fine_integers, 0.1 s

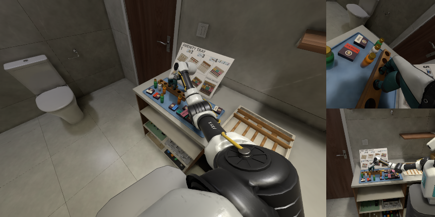R 620 -472 44, 0 0 -100, 97 23 0, 6, tips 15 32 124, 15 61 125, 6 44 73, -10 40 64, -21 39 58. Base. Head -32 47. Camera 83 -47 579, 55 -36 -76, -52 -85 2
62010,-47247,4417,-19459,-24656,-51,576,1522,3168,12397,1541,6119,12529,615,4368,7277,-984,4033,6420,-2146,3882,5841,0,0,0,-5514,8155

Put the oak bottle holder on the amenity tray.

61987,-47273,4991,-19462,-24662,-53,0,1713,5039,11772,1927,4145,11778,614,4365,6987,-984,4031,6130,-2036,3930,5560,0,-1,2,-5512,8155
